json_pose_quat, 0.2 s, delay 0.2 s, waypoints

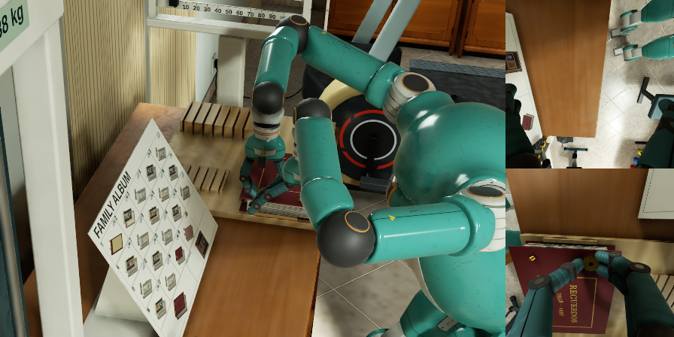R 426 -152 74, 0 0 -100, 98 -19 0, 15, tips 0 -17 145, 12 16 146, -12 16 146. L 381 69 149, 1 -1 -100, -96 29 -1, 126, tips 0 100 127, 12 -101 130, -12 -100 130. Base. Camera 691 1389 1104, -13 -84 -53, -99 12 5
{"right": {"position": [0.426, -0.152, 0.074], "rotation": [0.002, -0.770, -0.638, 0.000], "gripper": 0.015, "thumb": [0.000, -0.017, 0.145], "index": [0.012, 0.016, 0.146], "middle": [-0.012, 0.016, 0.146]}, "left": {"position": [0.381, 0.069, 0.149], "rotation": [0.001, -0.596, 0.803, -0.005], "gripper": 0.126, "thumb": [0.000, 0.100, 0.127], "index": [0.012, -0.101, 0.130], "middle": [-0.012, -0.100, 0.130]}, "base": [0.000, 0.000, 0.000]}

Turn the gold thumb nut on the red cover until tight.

{"right": {"position": [0.427, -0.151, 0.074], "rotation": [0.002, -0.971, -0.239, 0.000], "gripper": 0.001, "thumb": [0.000, -0.005, 0.141], "index": [0.012, 0.008, 0.144], "middle": [-0.012, 0.008, 0.144]}, "left": {"position": [0.382, 0.069, 0.150], "index": [0.012, -0.100, 0.130], "middle": [-0.012, -0.101, 0.130]}, "base": [-0.001, 0.000, 0.000]}
